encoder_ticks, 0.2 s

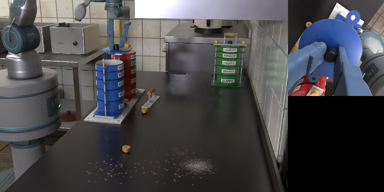R joints 19 14 102 -1 65 -118, 491 -165 281, -3 -1 -100, -99 -17 3, 19. Torso joints 19. Base. Camera 770 -1426 505, -12 94 -32, 99 13 0
2267,2213,3209,2037,2784,701,19,19,0,0,2048

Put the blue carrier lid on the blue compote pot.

2266,2195,3233,2037,2776,701,0,19,0,0,2048
